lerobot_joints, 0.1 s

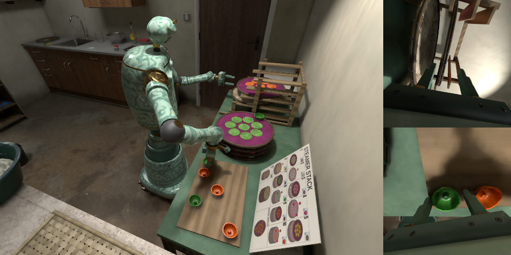R joints 67 78 -98 115 -129 75 -150, 311 -389 31, -13 2 -99, -17 -98 0, 70. L joints 19 29 0 84 119 -42 22, 614 303 191, 84 -55 0, 0 -1 100, 50. Torso joints 326. Base. Camera 193 -1078 837, 4 78 -62, 100 -8 -4
{"right_j1.pos": 67.4, "right_j2.pos": 78.1, "right_j3.pos": -98.3, "right_j4.pos": 114.9, "right_j5.pos": -128.8, "right_j6.pos": 75.5, "right_j7.pos": -150.2, "right_grip.pos": 64, "left_j1.pos": 19.3, "left_j2.pos": 28.5, "left_j3.pos": -0.2, "left_j4.pos": 84.4, "left_j5.pos": 119.4, "left_j6.pos": -42.1, "left_j7.pos": 22.2, "left_grip.pos": 45, "t1.pos": 325.7, "forward.pos": 0.0, "left.pos": 0.0, "turn_left.pos": 0.0}

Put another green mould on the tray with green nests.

{"right_j1.pos": 67.3, "right_j2.pos": 78.0, "right_j3.pos": -98.3, "right_j4.pos": 114.8, "right_j5.pos": -128.7, "right_j6.pos": 75.4, "right_j7.pos": -150.2, "right_grip.pos": 37, "left_j1.pos": 19.4, "left_j2.pos": 28.5, "left_j3.pos": -0.2, "left_j4.pos": 84.4, "left_j5.pos": 119.4, "left_j6.pos": -42.1, "left_j7.pos": 22.1, "left_grip.pos": 45, "t1.pos": 325.7, "forward.pos": 0.0, "left.pos": 0.0, "turn_left.pos": 0.0}
